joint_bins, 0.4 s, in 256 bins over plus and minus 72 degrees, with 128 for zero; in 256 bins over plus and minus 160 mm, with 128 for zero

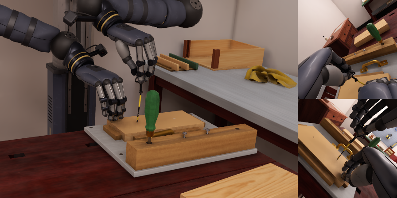R joints 29 43 -88 108 -34 -50 93, 432 -92 38, 36 14 -92, 86 32 39, 1, tips 15 39 124, 21 55 125, 4 55 125, -12 56 122, -27 58 110. L joints 37 -2 -82 90 -20 -112 93, 462 -47 135, 28 20 -94, -86 -38 -34, 0, tips 12 -45 123, 21 -50 125, 4 -52 126, -13 -47 122, -28 -49 109. Torso joints 916. Base. Camera 1334 -536 391, -82 49 -29, 49 87 7

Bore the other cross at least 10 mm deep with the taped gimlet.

128 128 128 128 128 127 127 52 129 128 127 128 128 128 128 128 128 128 128 128 128 128 128 134 147 124 150 144 158 110 0 128 128 128 128 129 128 128 129 127 128 128 128 128 128 128 127 128 128 128
